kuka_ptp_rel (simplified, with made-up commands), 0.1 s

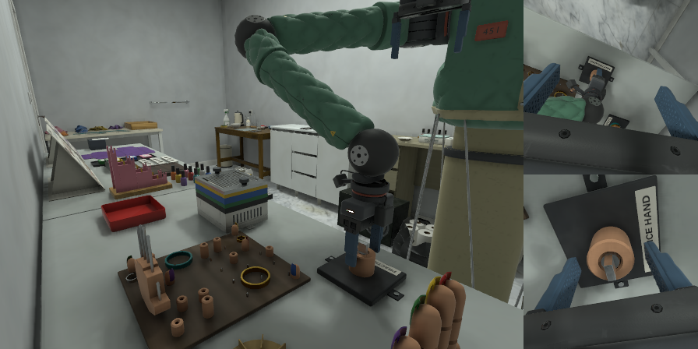R joints 86 38 -122 110 73 -59 -1, 649 -151 858, 0 0 -100, -98 19 0, 74. L joints 143 3 -121 128 131 -45 92, 441 -135 1261, 0 0 -100, 0 100 0, 110. Torso joints 839. Base. Camera 1161 32 1167, -72 -64 -27, -66 75 -2

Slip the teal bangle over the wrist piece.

R: PTP_REL {A1 1.58, A2 0.63, A3 0.04, A4 0.92, A5 1.29, A6 -0.61, A7 -0.49}
L: PTP_REL {A1 -0.08, A2 -0.17, A3 -0.16, A4 0.06, A5 -0.18, A6 0.27, A7 0.13}
SET_torso({t1 2.3})
